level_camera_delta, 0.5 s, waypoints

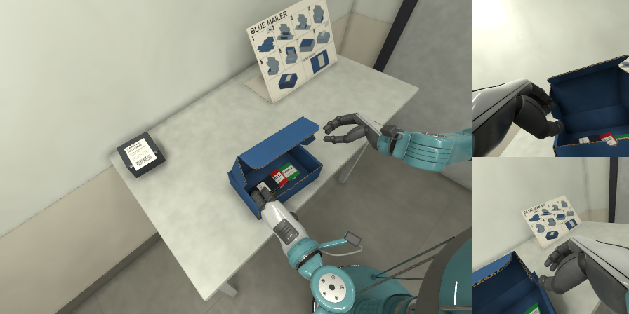R 210 503 411, -82 53 19, 26 5 97, 21, tips 16 30 123, 21 65 125, 4 67 125. L 36 517 229, -12 66 74, 69 59 -42, 29, tips 15 -25 124, 21 -69 125, 4 -69 125. Base. Camera 675, -8 82 57, 100 10 0

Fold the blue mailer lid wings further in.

R477494478508512507508t500495501i500504501m499502500 L472487510527450462499t500500500i500500500m500500500 B500500500
